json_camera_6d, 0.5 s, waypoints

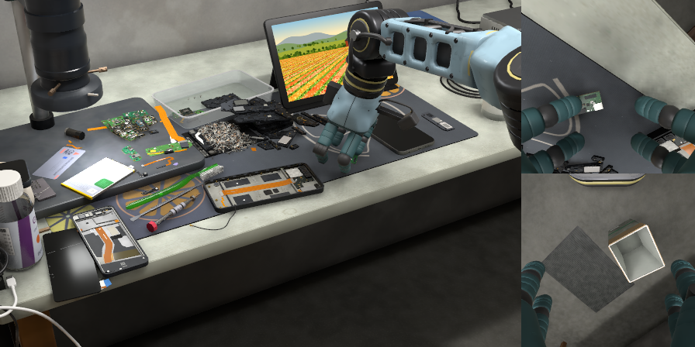R 592 111 753, -1 84 54, -96 -16 24, 112, tips 19 -66 131, 19 66 131, -19 66 131, -19 -66 131. L 121 -20 1047, -18 77 61, -43 50 -75, 40, tips 18 28 112, 19 -28 112, -19 -28 113, -19 28 112. Camera 555, 1 -84 -54
{"right": {"position": [0.592, 0.111, 0.753], "rotation": [-0.290, 0.514, -0.807, -0.957, -0.163, 0.240], "gripper": 0.112, "thumb": [0.019, -0.066, 0.131], "index": [0.019, 0.066, 0.131], "middle": [-0.019, 0.066, 0.131], "ring": [-0.019, -0.066, 0.131]}, "left": {"position": [0.121, -0.020, 1.047], "rotation": [0.882, 0.404, -0.243, -0.435, 0.496, -0.752], "gripper": 0.040, "thumb": [0.018, 0.028, 0.112], "index": [0.019, -0.028, 0.112], "middle": [-0.019, -0.028, 0.113], "ring": [-0.019, 0.028, 0.112]}}

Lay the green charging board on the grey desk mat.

{"right": {"position": [0.592, 0.111, 0.753], "rotation": [-0.290, 0.514, -0.807, -0.957, -0.163, 0.240], "gripper": 0.112, "thumb": [0.019, -0.066, 0.131], "index": [0.019, 0.066, 0.131], "middle": [-0.019, 0.066, 0.131], "ring": [-0.019, -0.066, 0.131]}, "left": {"position": [0.125, -0.024, 1.055], "rotation": [0.882, 0.404, -0.243, -0.435, 0.497, -0.751], "gripper": 0.040, "thumb": [0.018, 0.028, 0.113], "index": [0.019, -0.033, 0.113], "middle": [-0.019, -0.028, 0.113], "ring": [-0.019, 0.029, 0.113]}}
